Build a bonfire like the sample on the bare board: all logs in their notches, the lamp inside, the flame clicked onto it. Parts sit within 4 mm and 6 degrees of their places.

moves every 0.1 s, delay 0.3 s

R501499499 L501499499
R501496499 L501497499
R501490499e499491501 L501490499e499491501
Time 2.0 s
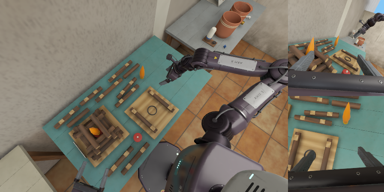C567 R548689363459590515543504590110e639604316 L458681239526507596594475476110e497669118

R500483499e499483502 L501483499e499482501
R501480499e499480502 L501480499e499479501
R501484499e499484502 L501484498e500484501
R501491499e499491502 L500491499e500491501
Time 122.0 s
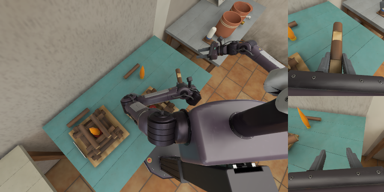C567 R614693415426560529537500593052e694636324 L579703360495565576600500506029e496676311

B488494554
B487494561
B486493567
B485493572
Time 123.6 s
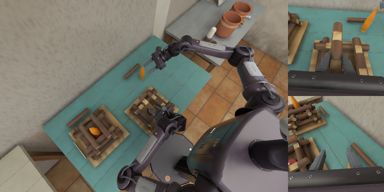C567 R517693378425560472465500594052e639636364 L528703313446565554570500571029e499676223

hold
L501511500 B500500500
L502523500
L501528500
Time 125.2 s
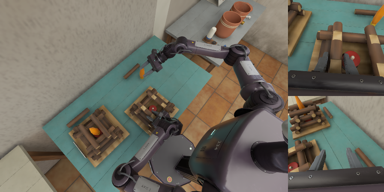C567 R513693373427560469461500592052e634636365 L527719310444565552568500574046e495666226

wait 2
L500495499
L500489499
L499482498
L496475496500499500500
L485473493500497500500
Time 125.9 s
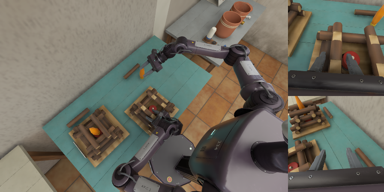C567 R513693373427560469461500592052e634636365 L526718310444565552568500574052e495667226

L473474489501496501500
L461477485501494501500
L453479482501492501500
L451481481501492501500
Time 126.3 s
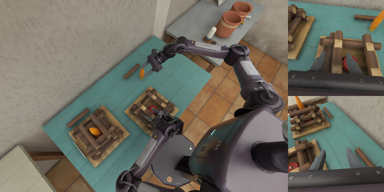C567 R513693373427560469461500592052e634636365 L524709309443565550566500575052e498673217

L450481481501492502500
L450481480501491502500
L451481481501491501500
L451481481501492501500
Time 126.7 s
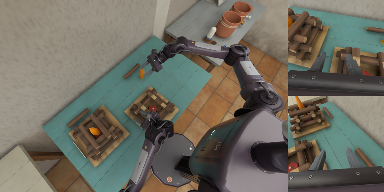C567 R513693373427560469461500592052e634636365 L504699301437564545558500581052e498673201

L451479481501492501500
L451478481501492502500
L452479481501491502500
L454480482501491501500
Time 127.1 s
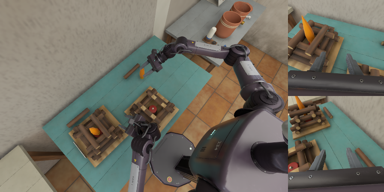C567 R513693373427560469461500592052e634636365 L482691292431563537547500588052e503675189

L458482483500493501500
L468485487500495501500
L480489491500496501500
L491494495
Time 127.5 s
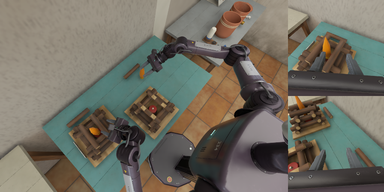C567 R513693373427560469461500592052e634636365 L461683283426561528536500593052e511680187

hold
hold
hold
hold
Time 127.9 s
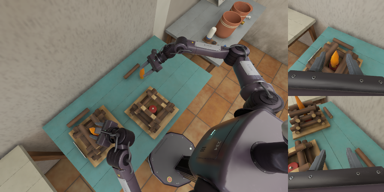C567 R513693373427560469461500592052e634636365 L451678279424561524530500595052e513683191

hold
L501499500
hold
hold
hold
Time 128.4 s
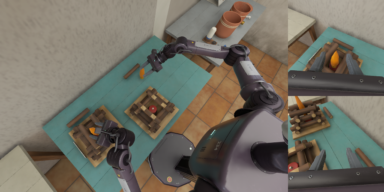C567 R513693373427560469461500592052e634636365 L451678279424560524530500595052e512682190

B502498500
B508492500
B518483500
L501500503 B527475499
B534468499
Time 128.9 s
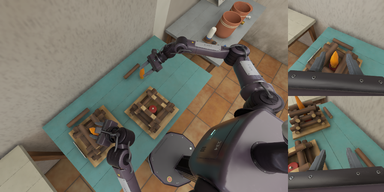C567 R513692374427561469461500592052e634636365 L451678279424560524530500595052e512682191

B539462499
B543458499
B545457499
B544458500
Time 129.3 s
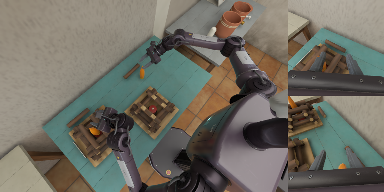C567 R512693392427561469462500592052e632636380 L450678298424561524531500595052e510682206

B542461500
B538464499
B532469499
B524476499
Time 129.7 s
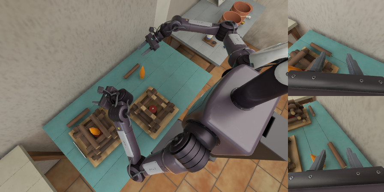C567 R510693420426560469462500592052e631636407 L449678325424561524531500595052e509682233

B516485500
L500499495501500500500 B507493500
hold
L500499496
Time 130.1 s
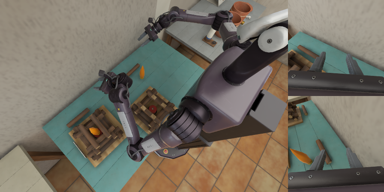C567 R510693438426560469462501592052e631636427 L448678344424561524531501595052e508683253

hold
hold
hold
hold
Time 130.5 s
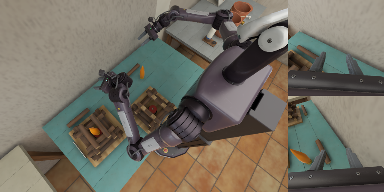C567 R510692438426560470462500592052e631636430 L448678344424560525531500595052e508682255

hold
hold
hold
R499504496500498500503
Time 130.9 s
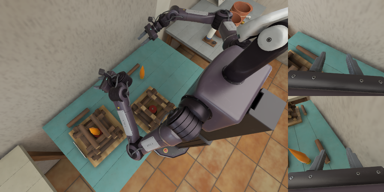C567 R510693439426560469462500592052e630636430 L447678345424560524531500595052e507682256

R497511492500496500500
R494521485500493499500
R492528480501490499500
R490533476501487499500
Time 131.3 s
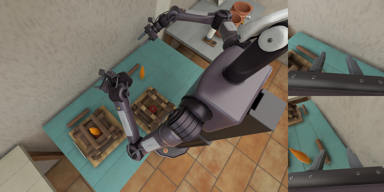C567 R509694438427560468460500592052e630636430 L448678345424560525531500595052e507682256

R489536474501486499500
R489537473501486499500
R489536473501486499500
R490533475501487499500
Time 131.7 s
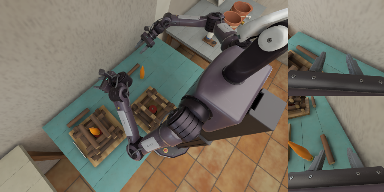C567 R505708429434562457445500584055e621640429 L447678345424560525531500595052e507682256

R491529478501488499500
R494521484502491499500
R496512489501494499500
R499505494
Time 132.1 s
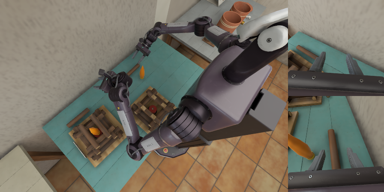C567 R501724418446563445429500570055e604644425 L447678345424560525531500595052e507682256

hold
hold
hold
hold
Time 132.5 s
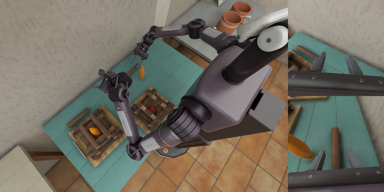C567 R499729414451564441424500564055e595646421 L447678345424560525531500595052e508682256

hold
R502499500
hold
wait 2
R498507494
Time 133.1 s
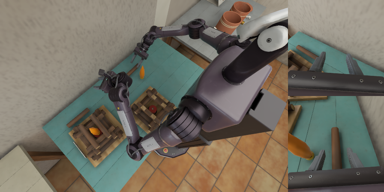C567 R499729414451564441424500565055e595646421 L447678345424560525531500595052e508682256

R493515488
R488522483
R486525482501500500483
R490520486
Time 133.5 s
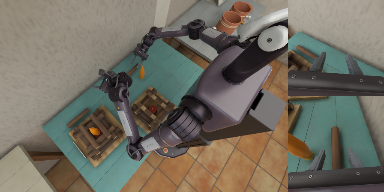C567 R499731412451564441424501565055e595646421 L447678345424560525531500595052e508682256

R494510492
R499503496500501501500
hold
hold
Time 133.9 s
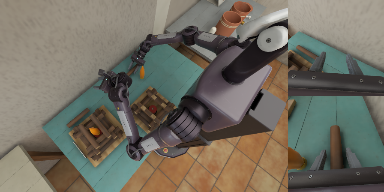C567 R493740406451565442423500564042e587652414 L447678344424560525531500595052e508682256

R501499500500500500462
hold
hold
hold
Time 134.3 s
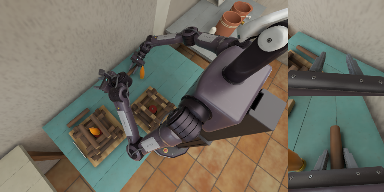C567 R493741405450564442424500565031e587653413 L447678345424560525531500595052e508682256

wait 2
R502495499 L496502494
R502490498 L489506488
R502480496 L480511479
R503470493 L473515471
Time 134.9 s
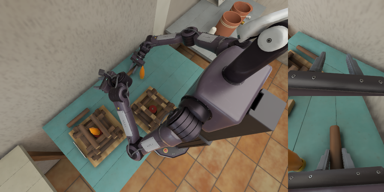C567 R493741405450564442424500565029e587653413 L447678344424560525531500595052e507682256

R505461489 L469518467
R507455484 L466518465
R508451482 L465516464e494465465
R508450481 L466515465e499471473
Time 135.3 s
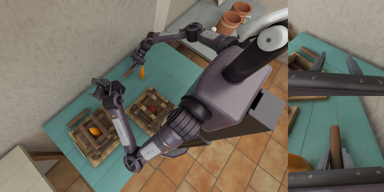C567 R494731404450564442424500565029e592649418 L437685334424560525531500595052e505676243

R508451479 L467513466e500477480
R509454477500500500500 L469511469e500482486
R511462472 L477508476e501490492
R513470467 L487504484500499501500
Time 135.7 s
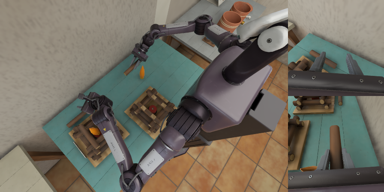C567 R497710396450565442424500565029e604642425 L422692318424560525531500595052e504660226

R516484460499500500500 L495502492
R518496455499501500500
R519504452
R518507451
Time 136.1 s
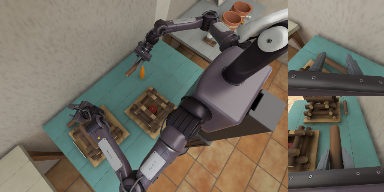C567 R502695382450565443424499566029e611637428 L413696308424560524530500595052e505654221

R518509451
R518510450
R519511451500501501500
R519510452
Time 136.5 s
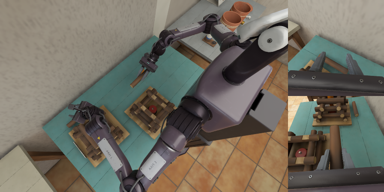C567 R511697361450565443425500566029e616642428 L413696308424560524530500595052e505654221

R518509454499501500500
R516509458
R512507468500500500500
R508503480
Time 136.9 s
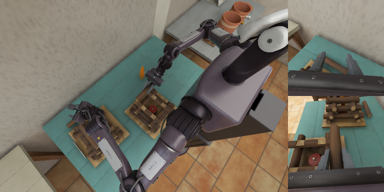C567 R519702340448564443426500567029e615649425 L413696308424560524530500595052e505654221

R506502491
R503500497
hold
hold
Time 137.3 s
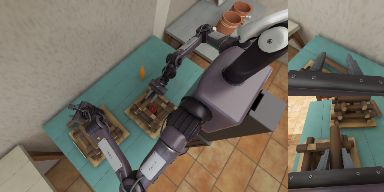C567 R524704328449565444426500567029e612655422 L413696308424560524530500595052e504654221

hold
hold
hold
R501499501 L502498500
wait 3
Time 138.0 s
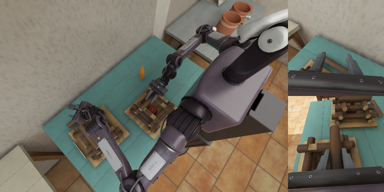C567 R524705328449564443426500567029e612655422 L413696308424560524530500595052e505654221

R502506500
R502513500
R502517500
R502518500
R502513500
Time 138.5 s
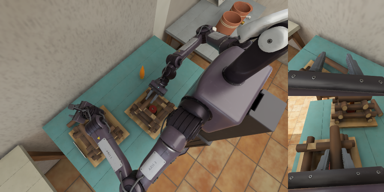C567 R524707328449564443426500567029e612655422 L413696308424560524530500595052e504654221

R502507500500501501500
R502504500
R501502500500500500523
hold
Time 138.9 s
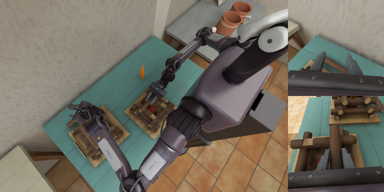C567 R524713328448564443426500568029e613658421 L413696308424560524530500595052e504654221

hold
hold
hold
hold
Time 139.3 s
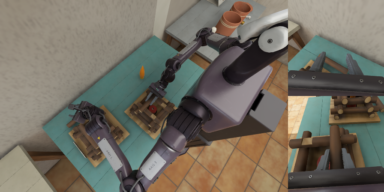C567 R524714328448564444426500568029e613659420 L413696308424560524530500595052e504654221

hold
hold
R502495500 L501501500500497500494
R502490500 L500504501500494500500
R501483502 L499508502500489499500
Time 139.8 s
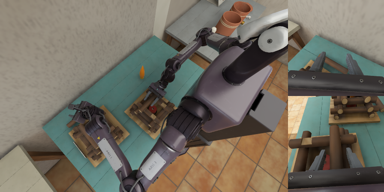C567 R524714328448564444426500568052e613659420 L413696308424560524530500595052e504654221

R501477505500502500500 L499511503500484499500
R499476516500506500500 L498513504499482499500
R499479528500509500500 L498513504499482499500
R498484541500513500500 L499513505500481499500
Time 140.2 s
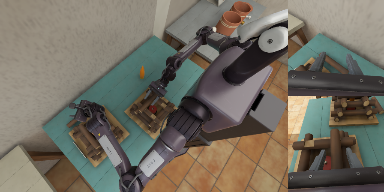C567 R524709328448564444427500568052e613657421 L412699309422561514517499598052e503657225

R497489550500517500500 L500513504500481499500
R497491554500519500500 L500513504500481499500
R497492554500519500500 L499514503500481499500
R496492554500518501500 L499516503501481499500
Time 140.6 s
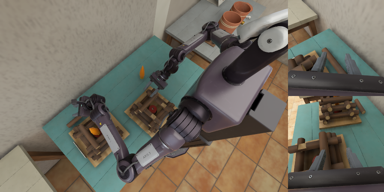C567 R522701343439565454439500580052e620652425 L410705311423563491489500599046e499665236

R496492554500518501500 L500517504501481499500
R497493555500519500500 L500520505500481499500
R498494556500519500500 L500522504500481500500
R498495555501519500500 L500524504501482500500
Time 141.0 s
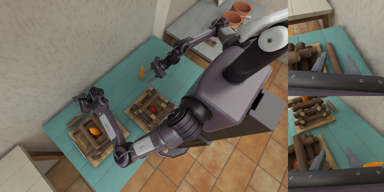C567 R519697367428564472464500593052e632646427 L409713312430564469460500592046e494668249

R498497554501519500500 L501525504501484499500
R498501554500519500500e503493502 L501520503501488499500
R499505555500519500500e500496501 L501513502500492500500
R499507554500518500500 L502506500
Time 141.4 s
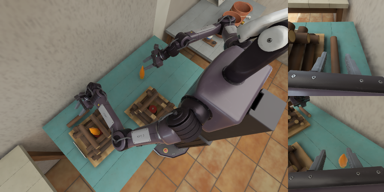C567 R516695392424564495493500600052e639642427 L409723315442565451436500577046e491670265

R499510553500518500500
R500511554501519500500 L501499499501500500500
R500511554501519500500
R499510554500519500500
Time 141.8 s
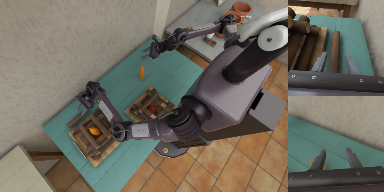C567 R514698417425564516521501598052e640641427 L409729316447565445428500570046e491670275

R500510553500519500500
R501510550501518500500
R501509546501516500500
R501506534500512500500
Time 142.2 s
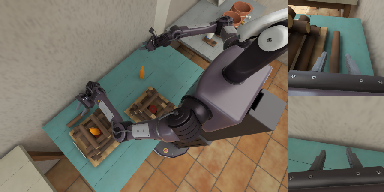C567 R512703441433565537549500587052e636643427 L409729316447566446428500570046e491671275

R501503522500508500500
R501501510
hold
hold
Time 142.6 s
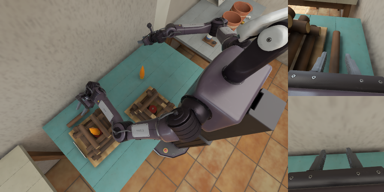C567 R512707459443565550566500575052e630646427 L409729316447566446428500570046e491671275

hold
hold
hold
R500499498
hold
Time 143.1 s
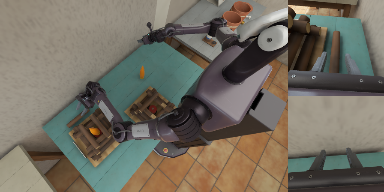C567 R512707461444565552567500574052e629647427 L409729316447566446428500570046e491671274

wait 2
L497507495
L492515490
L487522485
L485525484500500500492
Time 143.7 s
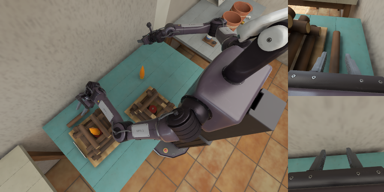C567 R511707461444565551567500574052e628647427 L409729316447566446428500570046e491671275

L490519487
L495510493
L498504496
hold
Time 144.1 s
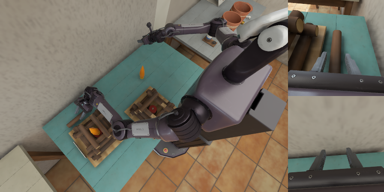C567 R511707461444565551567500574052e628647427 L403738310448566445428500569046e491670278

hold
L501498499500500500462
hold
hold
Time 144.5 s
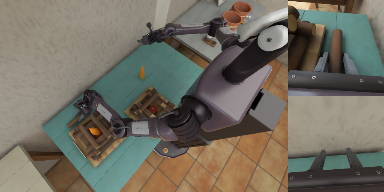C567 R511707461444565551567500574052e628647427 L402741308447566446428500570038e491670279

L502499499
hold
hold
hold
R507502503 L501494499
